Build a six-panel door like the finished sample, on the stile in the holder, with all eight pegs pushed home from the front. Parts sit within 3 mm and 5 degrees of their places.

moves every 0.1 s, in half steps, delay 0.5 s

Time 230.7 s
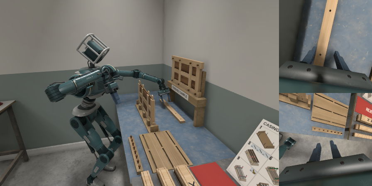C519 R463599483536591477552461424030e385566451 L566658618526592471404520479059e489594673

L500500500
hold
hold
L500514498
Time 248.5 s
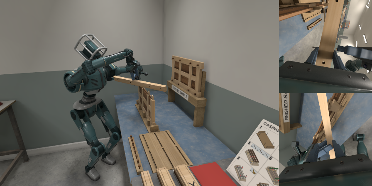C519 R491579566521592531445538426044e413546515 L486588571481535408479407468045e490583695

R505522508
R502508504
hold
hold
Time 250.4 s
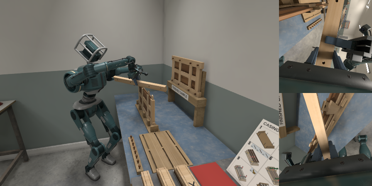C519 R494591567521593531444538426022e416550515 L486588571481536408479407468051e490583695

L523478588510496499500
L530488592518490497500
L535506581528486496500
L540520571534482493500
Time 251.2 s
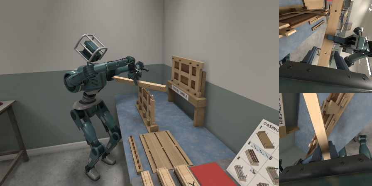C519 R493591567521593531444538426022e416550515 L492584590487544411480411459059e478580710

L539524561532478493500
L539522561531478491500
L539522561531478491500
L537524561531478491500
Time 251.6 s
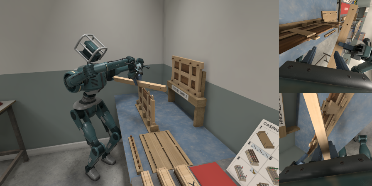C519 R493591567521593531444538426022e416550515 L500589604502564423484425436059e475579713

L537522563531476491500
L539522565531476489500
L539522565531476489500
L537520561529478490500
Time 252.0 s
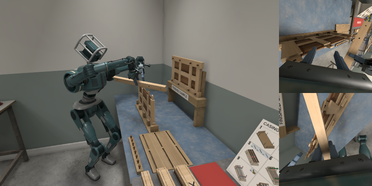C519 R493591567521593531444538426022e416550515 L508594617517580442492442419059e474579714

L530516552525482492500
L523512538519486492500
L514508525514488495500
L507502511508492497500
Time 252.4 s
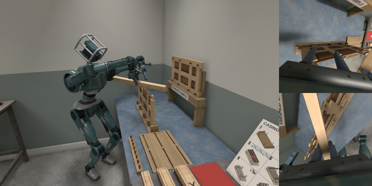C519 R493591567521593531444538426022e416550515 L517599630530588464503462408059e473579714

L502500504
hold
hold
hold
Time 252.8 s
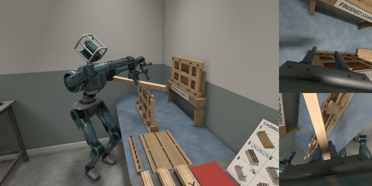C519 R493591567521593531444538426022e416550515 L523602640539591484514477404059e474579714

B500499502
B501495508
B503491518
B505486527
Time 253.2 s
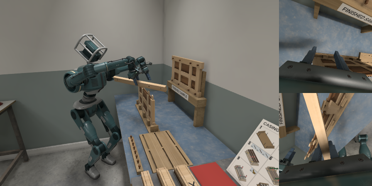C519 R493591567521593531444538426022e416550515 L523602641540591487516479404059e474579713

B507481536
B508476544
B510473552
B511470558
B512467563
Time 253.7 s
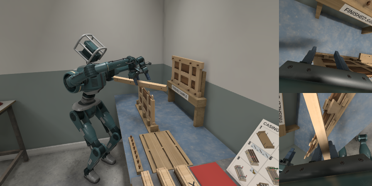C519 R495591569520593532448538424022e420550513 L521602644540591488520479404059e469579714

B513465567
B514464570
B514463573
B514462573
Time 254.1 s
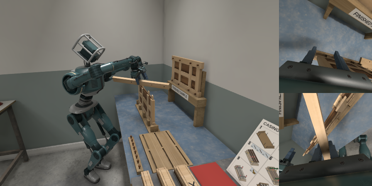C519 R498591576514593535461538416022e431550508 L511602654542591495536479409059e451579715

L498500500 B514462572
B514464570
B513466566
B512468562
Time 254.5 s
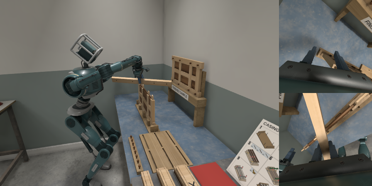C519 R500591583508593537477538410022e449550505 L499602663542591503552479417059e426579711

B511471556
B509474550
B508478542
B506482534
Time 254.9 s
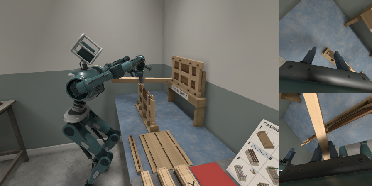C519 R501591592500593538496538407022e467550505 L484602670540591511568479429059e402579702

B505487525
B502492516
hold
hold
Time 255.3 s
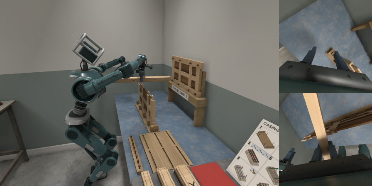C519 R500591598494593537510538408022e480550507 L472602673538591517577479440059e386579692

hold
hold
hold
hold
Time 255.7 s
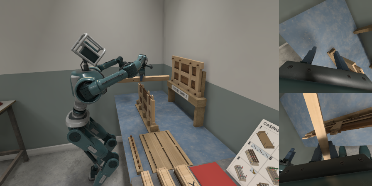C519 R500591601492593537514538409022e484550508 L467602673537591519580479444059e381579688

R500500496496508502500
R502500494495518506500
R503498488491526509500
R505496484489530509500
R505496482489532509500
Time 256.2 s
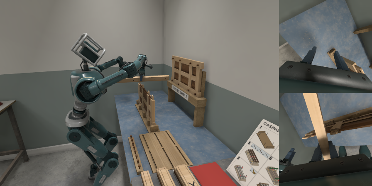C519 R500591601492593537514538408022e484550508 L467602673537591519580479444059e381579689

R505496482489534509500
R507496481489534509500
R507496483489534507500
R505496482491534507500e490480501
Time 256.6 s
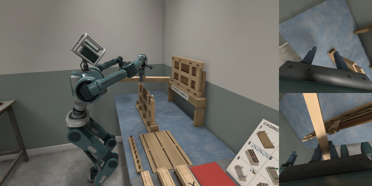C519 R501591599493594533499533406022e483549509 L467602673537591519580479444059e381579688

R505496482491534507500
R505496482491534507500
R507496483488534505500
R507494483488534505500
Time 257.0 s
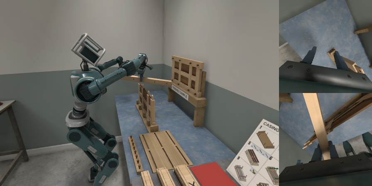C519 R502591595494596527473524407022e482546509 L467602673537591519580479444059e381579688

R505494482490534505500
R505496482490534505500
R505496482488534505500
R505496484490534503500e488482505
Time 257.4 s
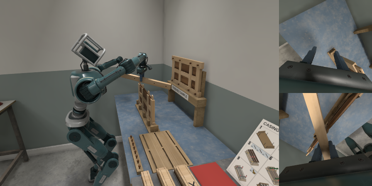C519 R503591591496598521449516416022e480543509 L467602673537591519580479444059e381579688

R505496482490534501500
R505496482490534501500
R507496481490534501500
R507496481490536501500
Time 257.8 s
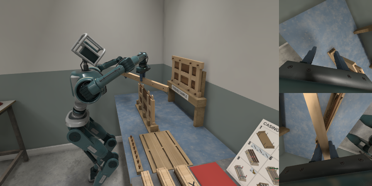C519 R504590587497599514428507431022e479541510 L467602673537591519580479444059e381579688

R505498482490534499500
R503502486492530499500
R503510490494522498500
R502516496498514500500
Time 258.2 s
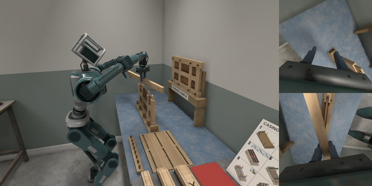C519 R505589584499600507413502451022e477538511 L467602673537591519580479444059e381579688

R500518498
R500514500500502500500
R500508500
hold
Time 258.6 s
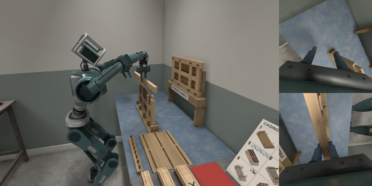C519 R506590580500600501404500474022e476537511 L467602673537591519580479444059e381579688

hold
hold
hold
hold
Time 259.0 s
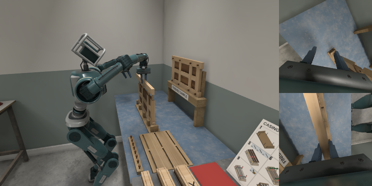C519 R507593580500600500402500478022e476538511 L467602673537591519580479444059e381579688

R510504499498502500500
R518510499
R514512499498502500500e503504508
R506510500e500500504
R500508500
R500512500
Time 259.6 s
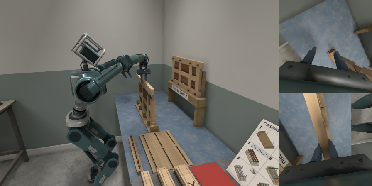C519 R507594580500600500402500478022e477538511 L467602673537591519580479444059e381579688

R500514498
R500514498
R500514500
R500512500
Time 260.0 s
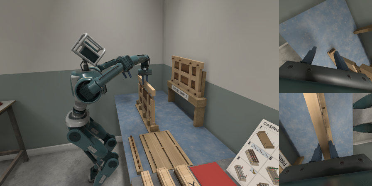C519 R509597580500600499402500479022e477539512 L467602673537591519580479444059e381579688

R500508500
hold
hold
hold
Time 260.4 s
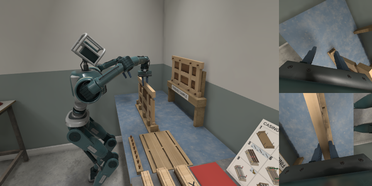C519 R509600580500600499402500479022e478540512 L467602673537591519580479444059e381579688

R498504500
R498512500
R500516500
R502516500
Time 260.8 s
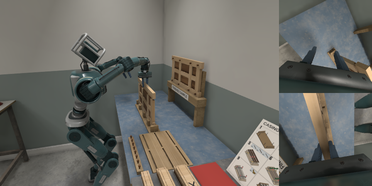C519 R509601580500600499402500479022e478541512 L467602673537591519580479444059e381579688

R500514500
R500512500
R500506500
hold
hold
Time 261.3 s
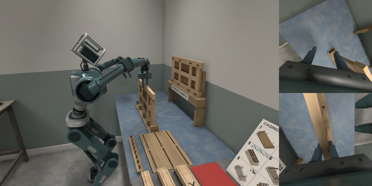C519 R509604580500600499402500479022e479542512 L467602673537591519580479444059e381579688

R500504500500500500514
R500502500
hold
hold
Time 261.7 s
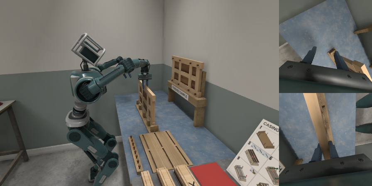C519 R509606580500600499402500479022e479542512 L467602673537591519580479444059e381579688

R500498500
hold
hold
hold
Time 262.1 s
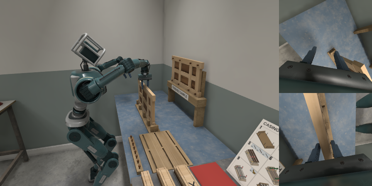C519 R509606580500600499402500479036e479543512 L467602673537591519580479444059e381579688

R498474500e490486503
R496448498500500502500e486476501
R483432487502496504500e486472481
R466440473505492508500e488474457
R444472454509488511500e492480428
R427506442509486513503
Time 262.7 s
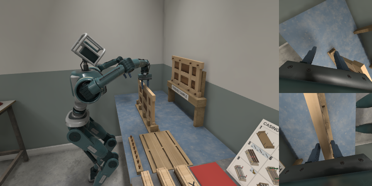C519 R509604580500600499402500479036e479542512 L467602673537591519580479444059e381579688

R422528432509484515500
R426536430511484515500
R440544425513484515496
R453550420513482517500e496538398
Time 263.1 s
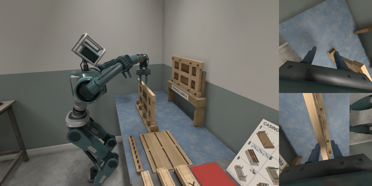C519 R502593575495600503404496474036e476536503 L467602673537591519580479444059e381579688

R467554414515480517500
R479556413515480517500
R489558413517482517500
R497558414517482515500
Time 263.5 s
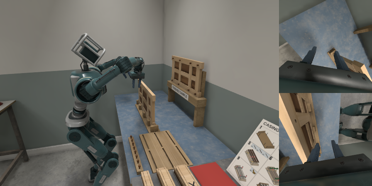C519 R487600560485598510408489462037e476539482 L467602673537591519580479444059e381579688

R503558413517482515500
R507558415517482515500e467554434
R507558415519482514500
R505556415519482513500
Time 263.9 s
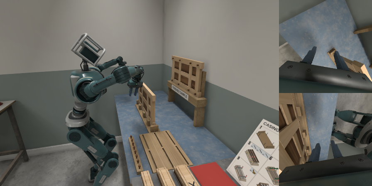C519 R482612542471594518416484448035e474552461 L467602673537591519580479444059e381579688

R503556415519482513500
R501556414521482512500
R497556414523484512500
R491554414525484512500
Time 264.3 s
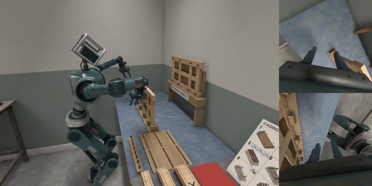C519 R483624524459587526425484436035e467564446 L467602673537591519580479444059e381579688

R483554415527482512500
R478556422527482512500
R484554447521486510500
R492550473512492505500e510512505
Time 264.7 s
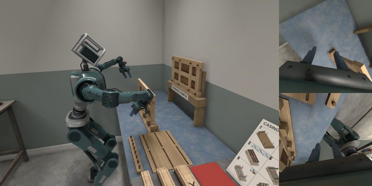C519 R483636506447578534435489425035e459575437 L467602673537591519580479444059e381579688

R497536492e513504507
R500522498
R500510500
hold
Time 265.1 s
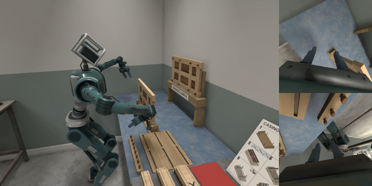C519 R479647490437566541445498417035e454581434 L467602673537591519580479444059e381579688

hold
hold
hold
R498512500500500502500
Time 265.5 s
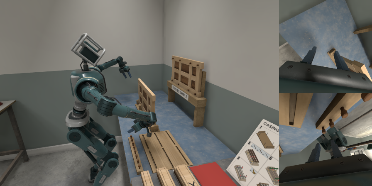C519 R479653489436564541446500416035e456581435 L467602673537591519580479444059e381579688

R496526498
R496538498500498502500e509518507
R498542498500498502489
R500534500
R500522500
R500510500
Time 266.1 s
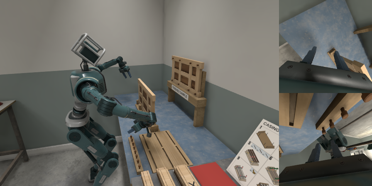C519 R479654489435564541446499416035e457582435 L467602673537591519580479444059e381579688

hold
hold
R500500500500500498476
hold
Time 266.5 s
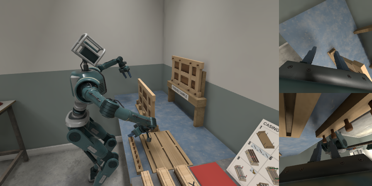C519 R478662489434563541447499415024e459585437 L467602673537591519580479444059e381579688

hold
hold
hold
hold
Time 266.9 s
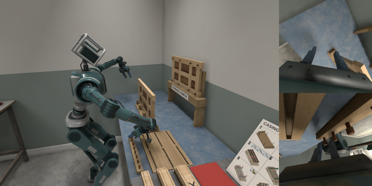C519 R478663489434564541447499415021e459585437 L467602673537591519580479444059e381579688

R500492500
R500480500
R500466500
R500452500
R500452500
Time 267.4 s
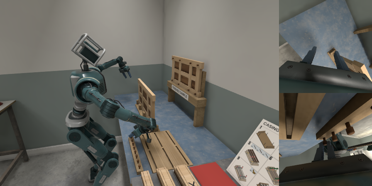C519 R478663489435564541447499415011e459585437 L467602673537591519580479444059e381579688

R500466500
R500484500502500502500
R500494500
hold
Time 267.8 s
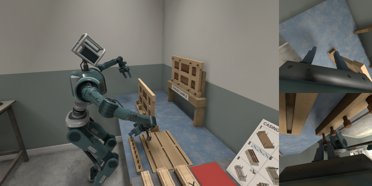C519 R478656489435564541446499416011e457584435 L467602673537591519580479444059e381579688

hold
hold
R500498506502500496500
R499498516503500492500
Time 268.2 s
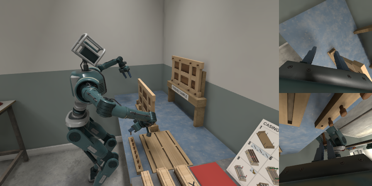C519 R478651489435563541446500416011e455583434 L467602673537591519580479444059e381579688

R499500540507502483500
R497504566508502477500
R495508591510500471500
R494510605511500467500e515496509
R495510611511500467500e523496516
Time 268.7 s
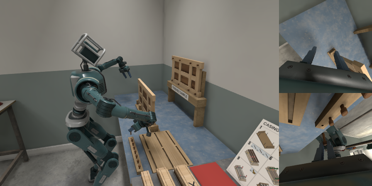C519 R478651490436565542446502416011e454583434 L467602673537591519580479444059e381579688

R497508613511500465500e532494521
R495510613509500465500e539502531
R495508613507500463500e545500536
R495508611507498463500e554496548
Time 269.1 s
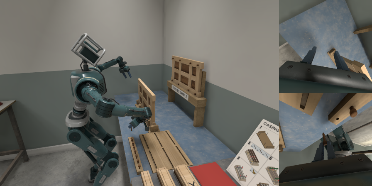C519 R477653508450573547448518416011e455582434 L467602673537591519580479444059e381579689

R497508611507498463500
R497508613505498463500
R497508613503498462500
R497508611503498462500
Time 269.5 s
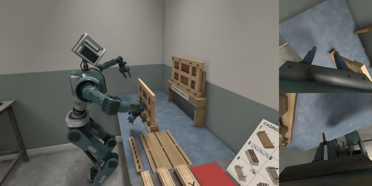C519 R476655531469580551456535418011e463582440 L467602673537591519580479444059e381579688

R497506611503498462500
R497506611501498462500
R499506612499498462500e540540623
R499506612499498462500e529538632
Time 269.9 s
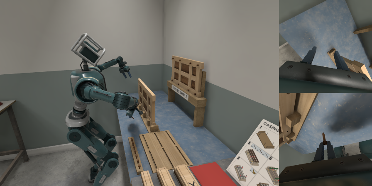C519 R475657557492584554471549418011e477580456 L467602673537591519580479444059e381579688

R499504612497498462500e517532637
R497504611495500462500e505526640
R497504609495500462500e492518643
R497504609493500462500e479514640
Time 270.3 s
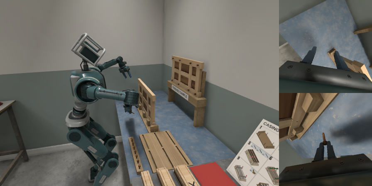C519 R474658577510584554485555418011e488587479 L467602673537591519580479444059e381579688

R499504610491500465500e467508637
R501506610491500465500e455506632
R504506604491500465500e445524615
R519508581492500471500e452534578
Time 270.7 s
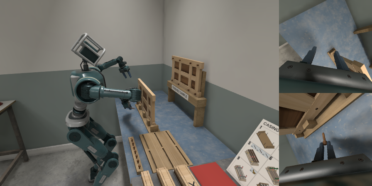C519 R473659601531580552501554416011e489592508 L467602673537591519580479444059e381579688

R532512552492500481500e468526545
R536510525495500488500
R529508510
R518506503
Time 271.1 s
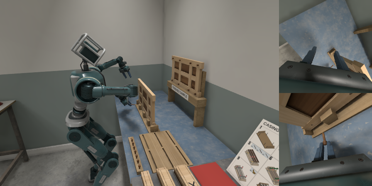C519 R473660623550572547514547413011e480595535 L467602673537591519580479444059e381579688

R510504501
R504502502
hold
hold
